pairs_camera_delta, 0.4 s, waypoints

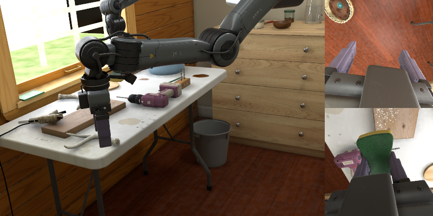R -186 -160 1760, 7 94 35, -88 -11 47, 43. L -150 65 997, 7 93 35, -25 -32 91, 94. Base. Camera 1362, -7 -93 -35

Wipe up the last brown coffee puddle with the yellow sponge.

R: position x=+1 y=+0 z=+1 grip=-2 | L: position x=+1 y=+0 z=+1 | base forward=-58 left=-60 turn_left=+2.5
